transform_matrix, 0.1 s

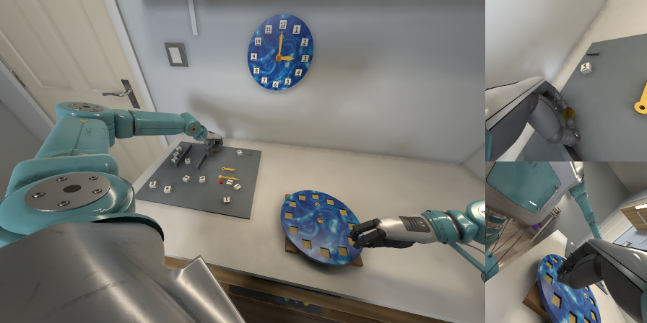R 486 -13 80, -24 33 -91, -53 74 41, 0, tips 15 41 124, 21 51 125, 4 50 125. L 482 602 20, 0 0 -100, -97 -24 0, 14, tips 17 -22 106, 18 -56 108, 7 -44 67. Base. Head 47 41. Camera 154 62 502, 52 55 -66, 73 -68 0
right matrix: -0.812 -0.533 -0.236 0.486 -0.583 0.740 0.334 -0.013 -0.004 0.409 -0.912 0.080; gripper: 0.000; thumb: 0.015 0.041 0.124; index: 0.021 0.051 0.125; middle: 0.004 0.050 0.125
left matrix: 0.242 -0.970 -0.004 0.482 -0.970 -0.242 0.004 0.602 -0.005 0.003 -1.000 0.020; gripper: 0.014; thumb: 0.017 -0.022 0.106; index: 0.018 -0.056 0.108; middle: 0.007 -0.044 0.067
base: 0.000 0.000 0.000
head: 0.819 0.715

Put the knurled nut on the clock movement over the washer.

right matrix: -0.812 -0.533 -0.236 0.486 -0.583 0.740 0.334 -0.013 -0.003 0.409 -0.912 0.080; thumb: 0.015 0.044 0.123; index: 0.021 0.048 0.125; middle: 0.004 0.049 0.124
left matrix: 0.242 -0.970 -0.004 0.482 -0.970 -0.242 0.004 0.602 -0.005 0.003 -1.000 0.027; gripper: 0.011; thumb: 0.016 -0.023 0.106; index: 0.019 -0.053 0.106
